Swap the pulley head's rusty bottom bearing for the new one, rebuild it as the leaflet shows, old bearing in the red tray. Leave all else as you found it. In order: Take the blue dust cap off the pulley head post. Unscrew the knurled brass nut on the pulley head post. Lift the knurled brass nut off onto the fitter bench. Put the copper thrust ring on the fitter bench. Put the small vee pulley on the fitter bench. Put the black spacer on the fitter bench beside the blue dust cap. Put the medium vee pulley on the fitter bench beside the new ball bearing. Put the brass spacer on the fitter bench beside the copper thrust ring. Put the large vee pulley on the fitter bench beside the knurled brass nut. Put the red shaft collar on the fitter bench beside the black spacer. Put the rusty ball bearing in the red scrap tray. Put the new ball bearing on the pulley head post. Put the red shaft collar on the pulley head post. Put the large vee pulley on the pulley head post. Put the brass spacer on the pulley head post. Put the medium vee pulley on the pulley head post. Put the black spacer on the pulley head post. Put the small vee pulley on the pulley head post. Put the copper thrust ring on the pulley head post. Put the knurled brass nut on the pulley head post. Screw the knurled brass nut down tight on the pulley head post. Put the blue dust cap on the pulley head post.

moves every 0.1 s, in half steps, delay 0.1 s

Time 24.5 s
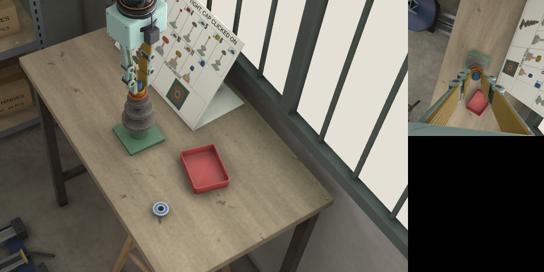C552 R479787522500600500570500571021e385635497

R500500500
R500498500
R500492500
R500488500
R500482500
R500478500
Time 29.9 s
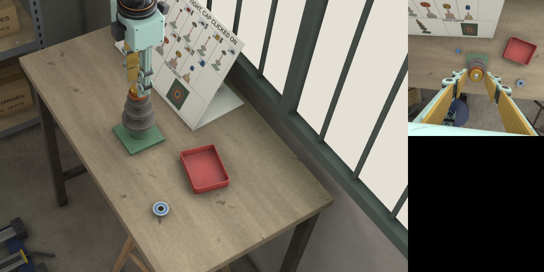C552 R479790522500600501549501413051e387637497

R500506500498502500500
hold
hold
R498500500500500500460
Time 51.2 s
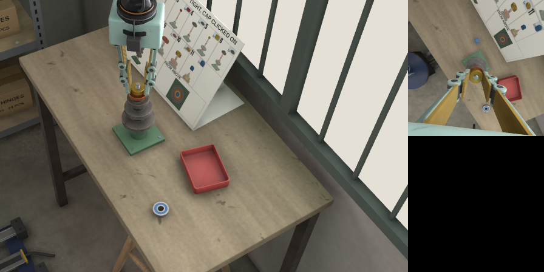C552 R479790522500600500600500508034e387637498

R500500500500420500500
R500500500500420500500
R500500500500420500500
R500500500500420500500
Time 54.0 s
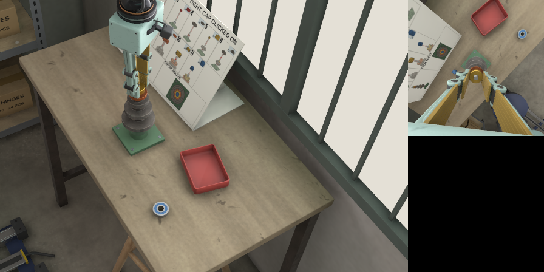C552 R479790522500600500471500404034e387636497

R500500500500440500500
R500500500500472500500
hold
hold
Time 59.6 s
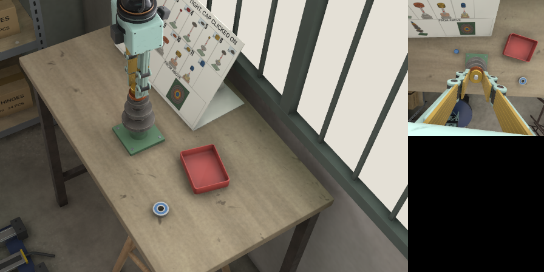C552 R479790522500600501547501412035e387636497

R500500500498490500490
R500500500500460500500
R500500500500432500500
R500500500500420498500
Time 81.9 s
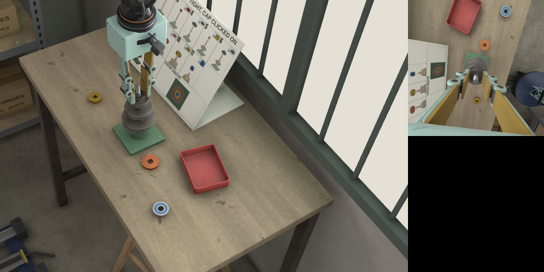C552 R479797522500600500420500440034e389639498

R500450500
R500422500
R498406500
R492404502
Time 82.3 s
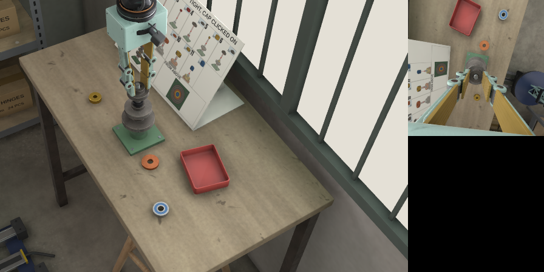C552 R479784522500600500420500440034e383632496

R482428503
R464468506
R452514508
R444552510
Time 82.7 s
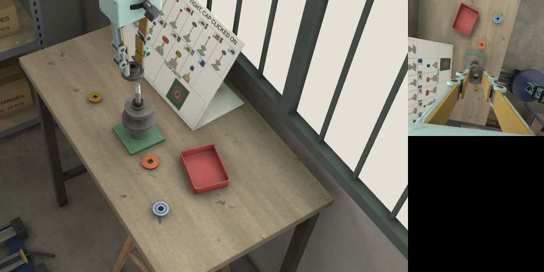C552 R474772523500600500420500440034e376627496

R441574512
R443584512
R450588510
R456590506
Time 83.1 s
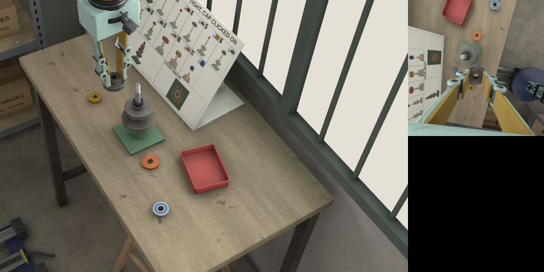C552 R461789526501600500420500440034e376627500

R460592506
R464594506
R470594505
R474596505
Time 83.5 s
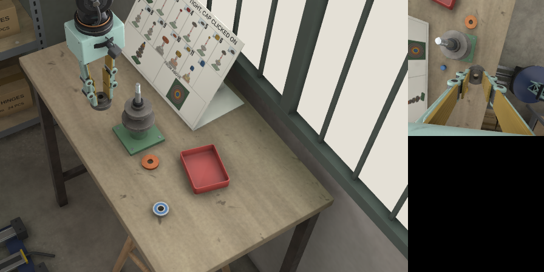C552 R452811527500600500420500440034e383635504

R482592503
R488580501
R494558500
R498532500
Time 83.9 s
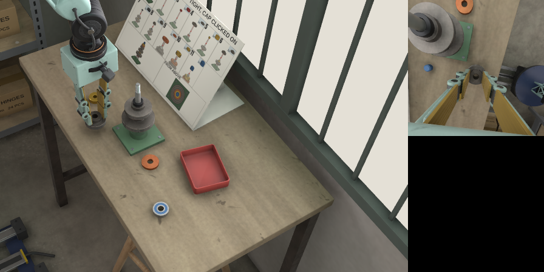C552 R448830527499600500420499440034e392645508

R500512500
hold
hold
hold
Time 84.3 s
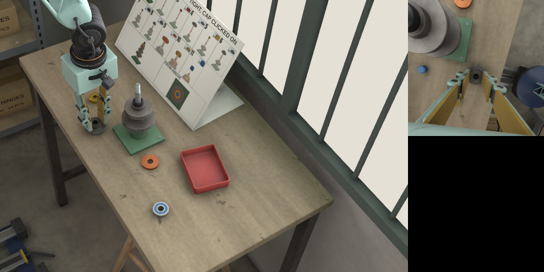C552 R448833527500600500420500440034e393646508

R500500500500500500516
hold
hold
hold
hold
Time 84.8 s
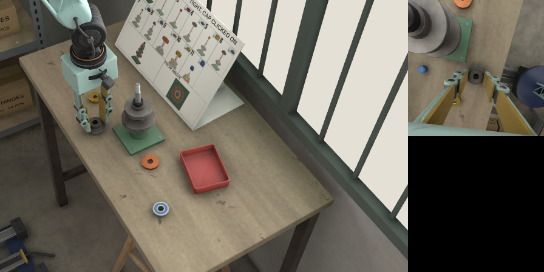C552 R448833527500600500420500440050e393646508

hold
R500492500
R502478500
R508456506
R523434517
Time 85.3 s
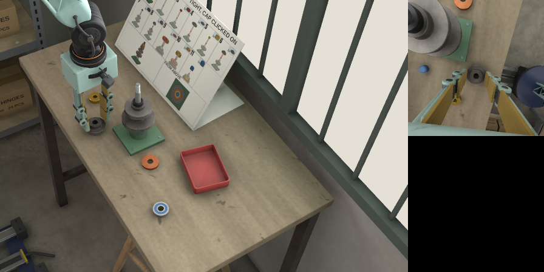C552 R449830528500600500420500440051e390643508

R537418524
R545414524
R551414518500500500493
R560418511
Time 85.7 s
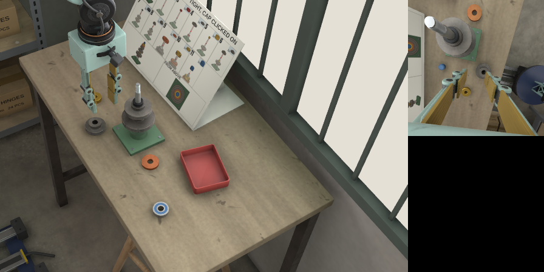C552 R457812532500600500420500440050e384637506

R566426493
R573440471
R570466455
R560502451
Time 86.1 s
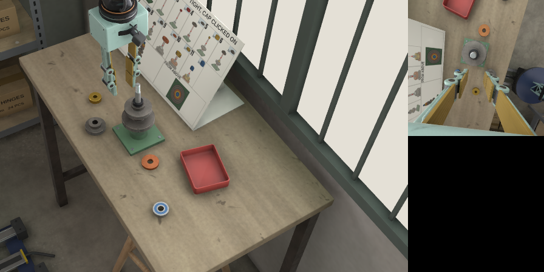C552 R470798530500600500420500440043e385636503

R542526458
R519536477
R506528494
R502514500
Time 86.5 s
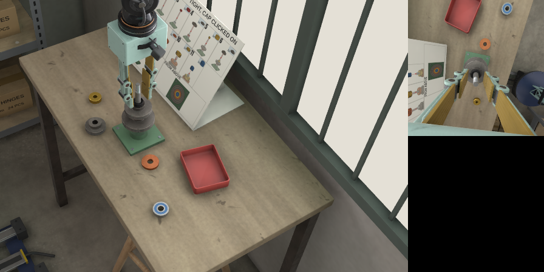C552 R479802522499600501420500440043e392642499

hold
hold
hold
R500502500500500500460
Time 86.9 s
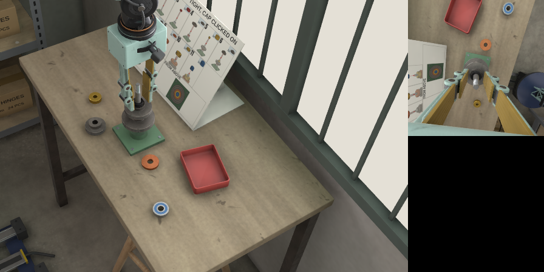C552 R479803522500600500420500440043e392642499

R500500500500500500460
R500500500500500500460
R498500500500500500469
hold
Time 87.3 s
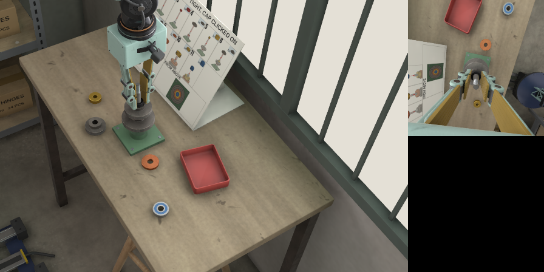C552 R479803522500600500420500440026e392642499

R500500500
R500494500
R500480500
R500456500
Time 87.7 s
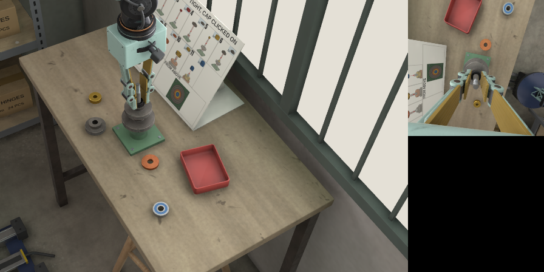C552 R479802522500600500420500440026e391641499

R500428500
R500408502
R500406502
R495424512
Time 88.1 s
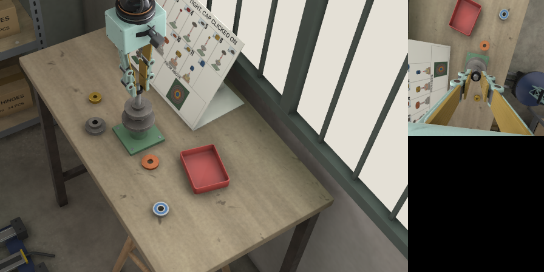C552 R479785522501600500420501440026e383633497

R491454528
R486492545
R481532561
R477560569
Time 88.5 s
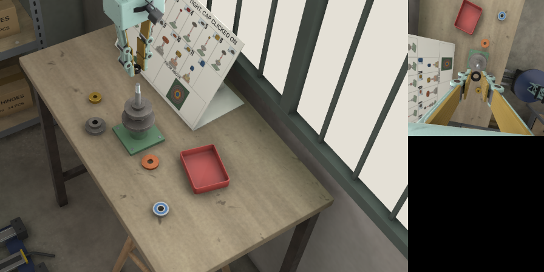C552 R477778530500600500420500440026e381632501

R477572565
R479574561
R481576559
R482580555
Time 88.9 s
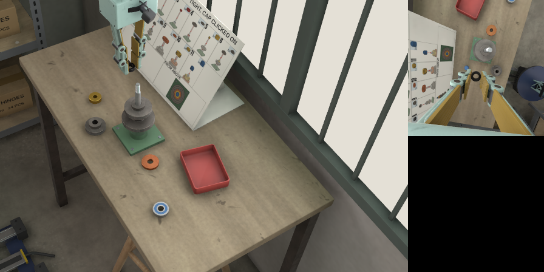C552 R472794544500600499420499440026e385639512

R482582553
R484582551
R482584551
R482584547
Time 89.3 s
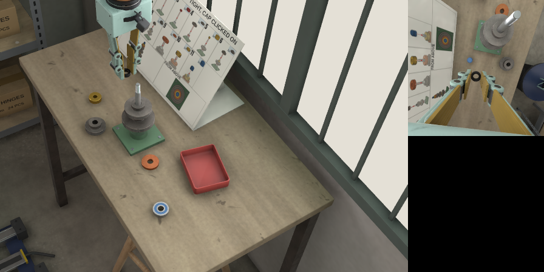C552 R468812556500600499420499440026e390649522

R486586545
R488582538
R491572524
R495552512
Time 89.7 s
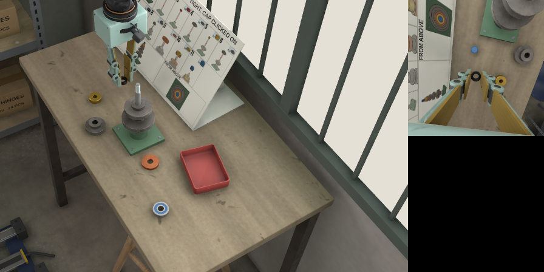C552 R465829564500600499420499440026e394658528

R498532504
R498512500
hold
R500500500
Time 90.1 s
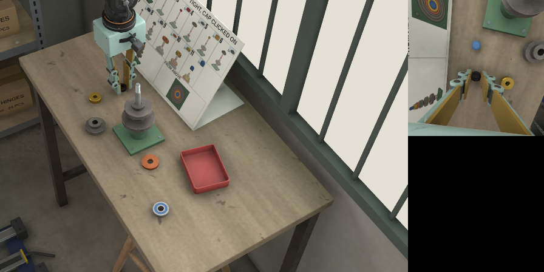C552 R464837566500600500420500440026e396662531

hold
hold
R500500500500500500517
hold
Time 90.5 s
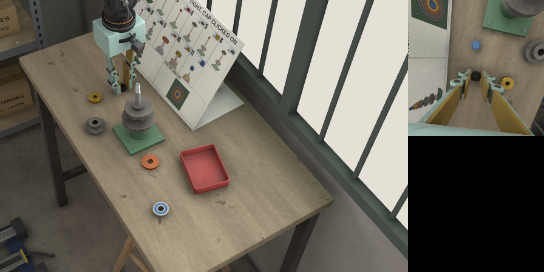C552 R464837566500600500420500440026e396662531

hold
hold
R500494500500500500508
R500480500
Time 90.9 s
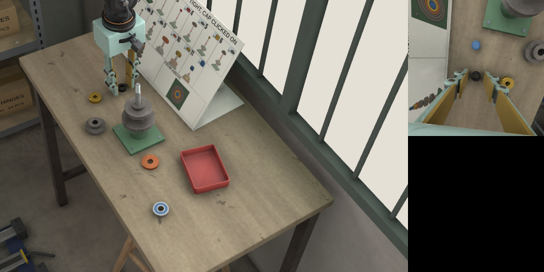C552 R464837566500600500420500440046e396662530

R500458492
R501436474
R502422456
R504422444
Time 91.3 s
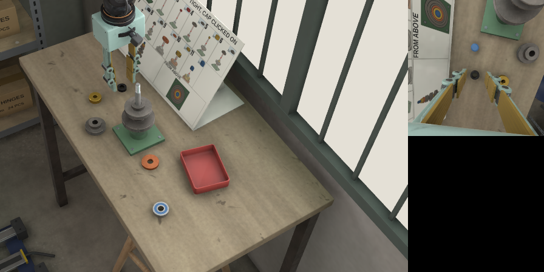C552 R464828563501600500420501440051e393656527

R509428434
R513432430
R519438427
R525446421
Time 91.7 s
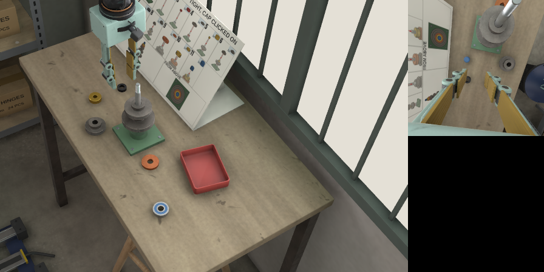C552 R466810548501600501420502440051e387642513

R534458417
R540468416
R541482424
R537500438
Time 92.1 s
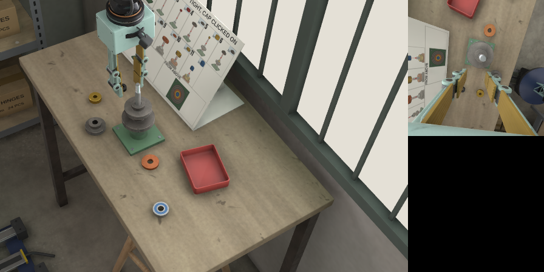C552 R474801530500600501420501440051e389640501

R528516459
R513524481
R502522496
R500512502
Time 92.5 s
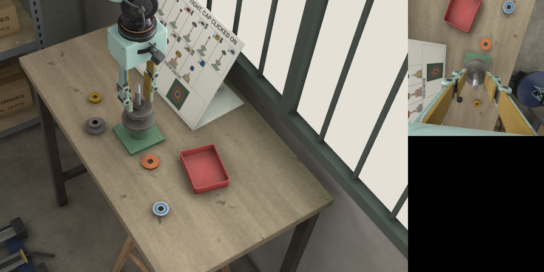C552 R479804522499600501420500440051e393643499

R500504502
hold
hold
R500500500500500500460
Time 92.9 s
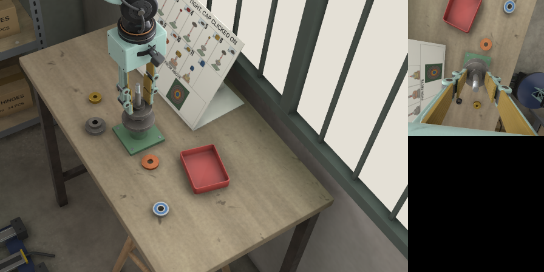C552 R479806522500600500420500440051e393643499

R500500500500500500460
R500500500500500500460
R500500500500500500460
R500500500500500500490
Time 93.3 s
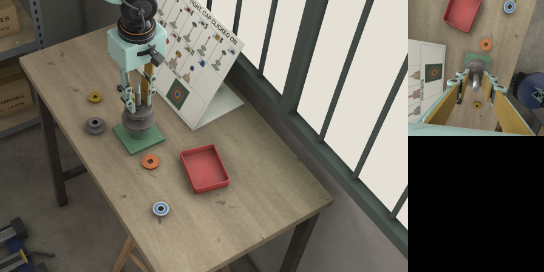C552 R479805522500600500420500440034e393643499

R500500500500500500490
R500492500500500500490
R500476500
R500450500
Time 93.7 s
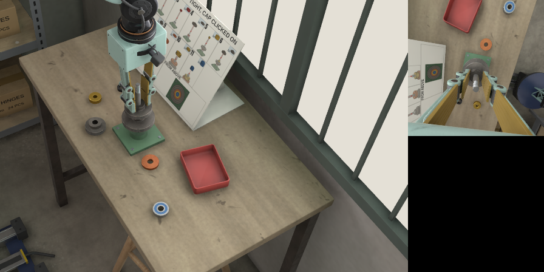C552 R479805522500600500420500440034e393643499

R500418500
R500398500
R500390500
R506398492
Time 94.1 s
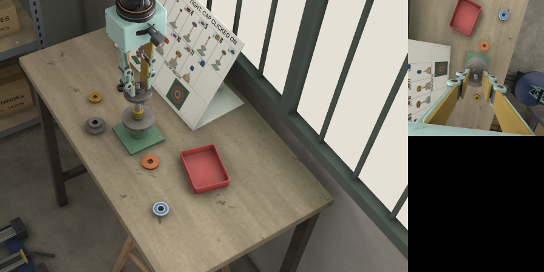C552 R479786522501600500420501440034e386636497

R515406477
R530424453
R545450432
R556476416
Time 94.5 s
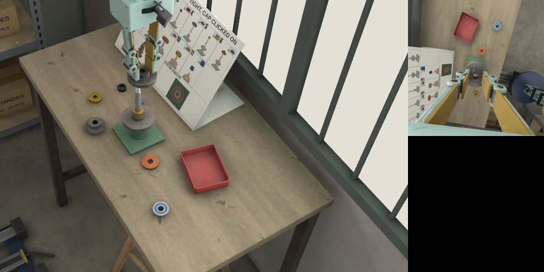C552 R485767513500600500420500440034e382630490

R558498412
R558512412
R556524414
R554534416
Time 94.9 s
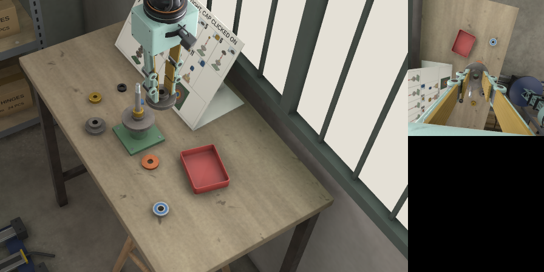C552 R498769494499600501420500440034e391638481

R554542418
R549550422
R547558426
R545564432
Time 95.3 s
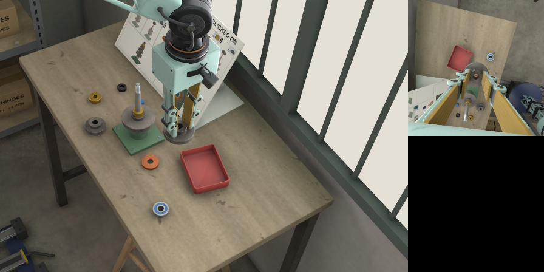C552 R509780476499600501420500440034e402649472

R543570436
R539576440
R534584445
R530590453
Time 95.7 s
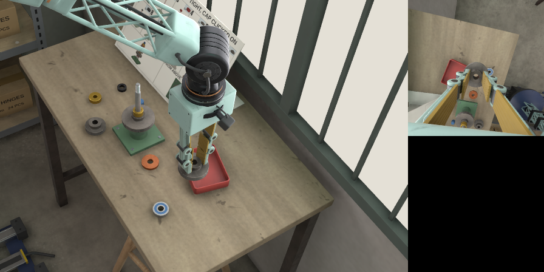C552 R518797463499600501420499440034e412663465

R526592461
R521596471
R515598479
R511596486
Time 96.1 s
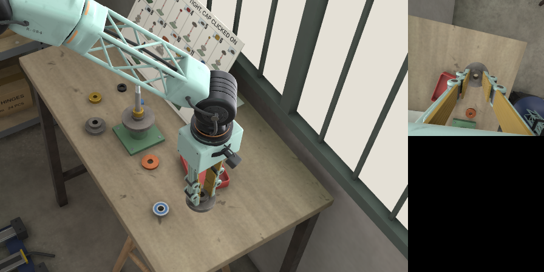C552 R523818456499600501420500440034e420677460

R504584494
R502562498
R500536502
R498514502
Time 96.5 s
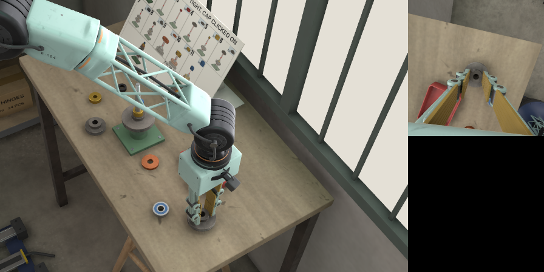C552 R524833455500600500420500440034e424685460

hold
hold
hold
R500500502500500500516
hold
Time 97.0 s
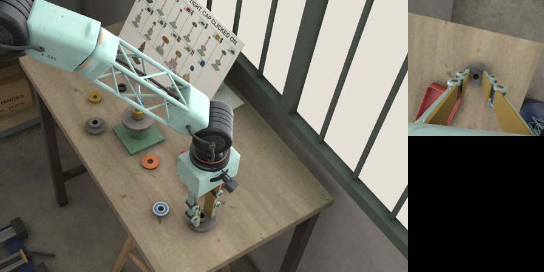C552 R523833455500600500420500440034e424685460

hold
R500500500
hold
hold
hold
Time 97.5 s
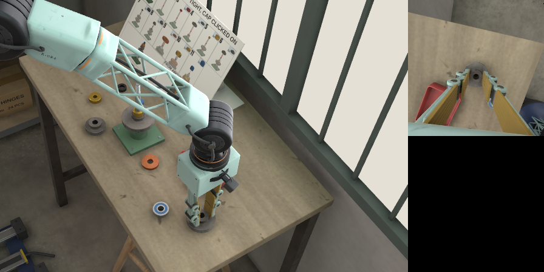C552 R523833455500600500420500440047e424685460

hold
R500494500
R498480502
R491464514
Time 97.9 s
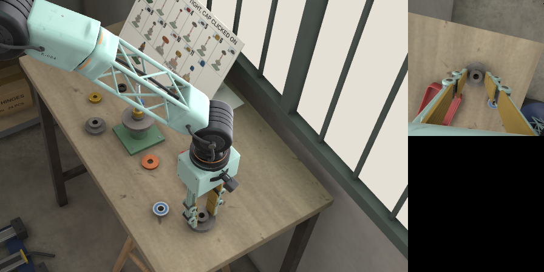C552 R523832455500600500420500440051e423684460

R478454535
R464450556
R453454572
R449458580
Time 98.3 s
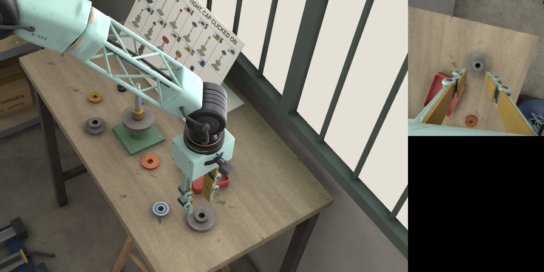C552 R517822464501600500420501440051e417671467

R446464582
R446466584500500504492
R446470584
R446472584
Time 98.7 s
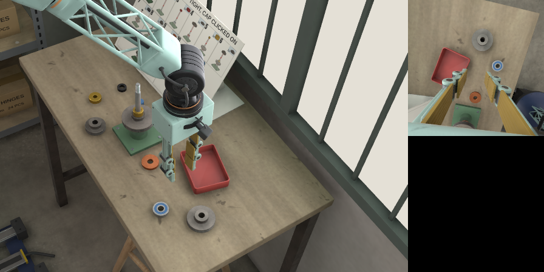C552 R505815482501600499420501440045e408658478

R446474584
R446476586
R446480586
R446482588
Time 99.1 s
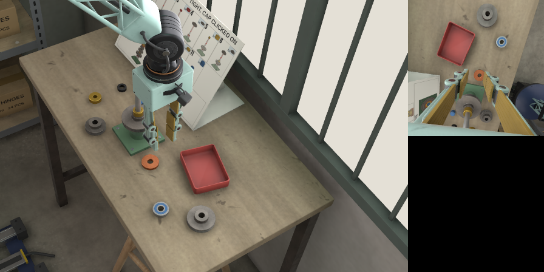C552 R493809501501600499420501440043e400649489

R444488588
R449498578
R459512562
R474524541
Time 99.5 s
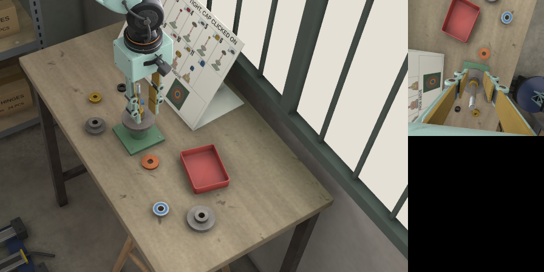C552 R481807519501600499420500440043e394645499

R489530518
R500528504
hold
R500502498502500500500
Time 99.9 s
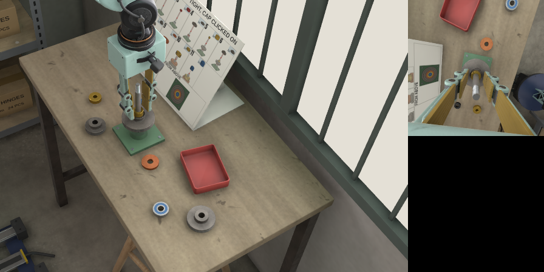C552 R479813522500600499420499440043e396648500

hold
R500500500
R500502502500500500460
R500500500500500500460
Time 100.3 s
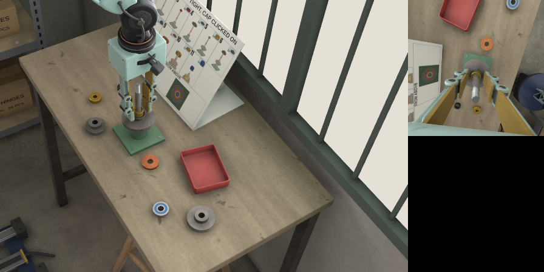C552 R479813522500600500420500440043e396647500

R500500500500500500460
R500500500500500500468
hold
hold
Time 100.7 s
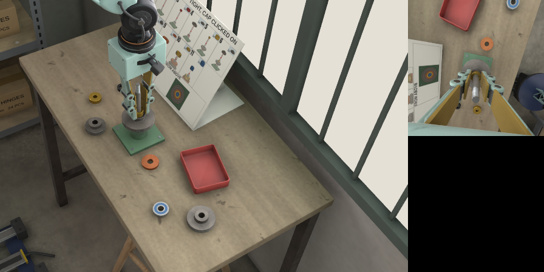C552 R479813522500600500420500440026e396647500

R500494500
R500478500
R500454500
R500428500
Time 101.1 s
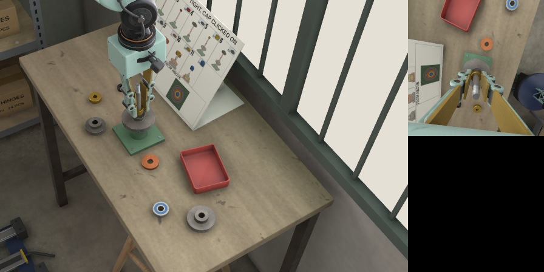C552 R479808522501600500420500440026e394644500

R500410500
R500400500
R500400498
R502402496
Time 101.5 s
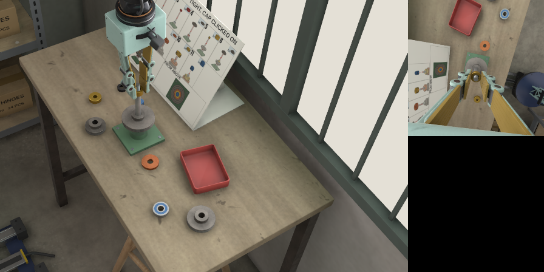C552 R479787522501600500420501440026e385634497

R507416486
R513442469
R520482451
R529522435
